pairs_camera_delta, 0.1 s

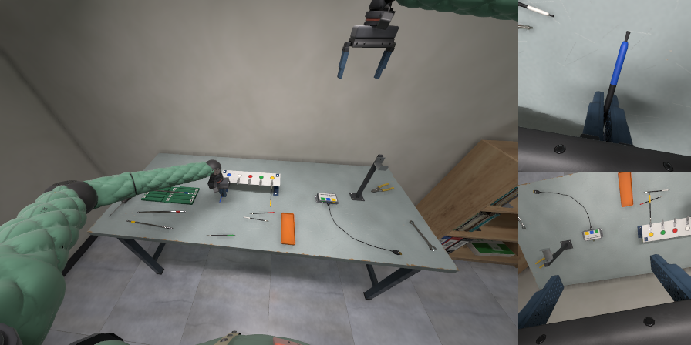R 328 -323 567, 0 74 67, -100 -3 3, 110. L -208 131 1021, 14 73 67, -99 4 17, 5. Camera 881, 0 -74 -67

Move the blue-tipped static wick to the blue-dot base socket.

R: position x=+1 y=+0 z=+1 rotation rx=+0.0 ry=-0.1 rz=+0.0 | L: position x=-3 y=+2 z=+0 rotation rx=+0.6 ry=-4.5 rz=+5.0 grip=-5
